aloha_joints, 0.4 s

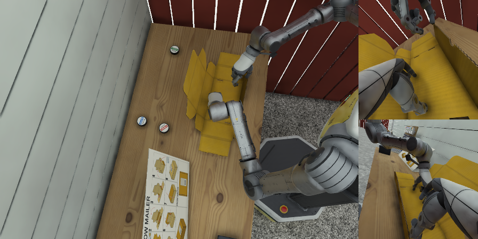R joints 44 45 -67 107 83 -41 -20, 511 -43 105, -16 19 -97, 19 97 15, 37, tips 13 12 124, 16 83 124, 7 47 80, -11 43 71. L joints 10 15 -30 102 26 -67 -12, 543 102 17, 0 2 -100, -68 73 1, 53, tips 11 -6 134, 12 -105 134, 7 -47 79, -11 -43 70. Torso joints 841. Base. Camera 260 577 1388, 26 -21 -94, -76 -64 -7
[0.180, 0.265, -0.519, 1.784, 0.450, -1.170, -0.217, 0.51, 0.011, -0.006, 0.134, 0.012, -0.105, 0.134, 0.007, -0.047, 0.079, -0.011, -0.043, 0.070, 0.768, 0.783, -1.164, 1.873, 1.452, -0.723, -0.357, 0.35, 0.013, 0.012, 0.124, 0.016, 0.083, 0.124, 0.007, 0.047, 0.080, -0.011, 0.043, 0.071, 0.841, 0.000, 0.000, 0.000]

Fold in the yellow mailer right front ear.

[0.177, 0.265, -0.525, 1.756, 0.457, -1.161, -0.226, 0.53, 0.011, -0.002, 0.134, 0.016, -0.100, 0.136, 0.007, -0.047, 0.079, -0.011, -0.043, 0.070, 0.746, 0.870, -1.150, 1.991, 1.323, -0.713, -0.225, 0.34, 0.013, 0.015, 0.126, 0.016, 0.086, 0.127, 0.007, 0.047, 0.080, -0.011, 0.043, 0.072, 0.840, 0.000, 0.000, 0.000]
